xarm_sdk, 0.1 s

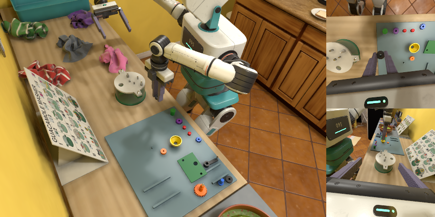R 464 -215 242, -16 89 -43, 98 17 0, 128. L 403 198 155, -1 0 -100, -28 96 0, 25. Base. Camera 696 851 893, -29 -59 -75, -92 39 6
right.set_servo_cartesian([464.1, -215.2, 241.9, 180.0, -64.8, 100.0])
right.set_gripper_position(850)
left.set_servo_cartesian([403.1, 198.3, 155.5, 179.8, -0.3, -163.8])
left.set_gripper_position(167)
base.move(0.0, 0.0, 0.0)

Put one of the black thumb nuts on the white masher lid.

right.set_servo_cartesian([463.9, -215.6, 241.5, 180.0, -64.8, 100.0])
left.set_servo_cartesian([422.6, 158.1, 166.9, 179.9, 0.2, -136.8])
left.set_gripper_position(0)
base.move(-0.1, 0.0, 0.0)
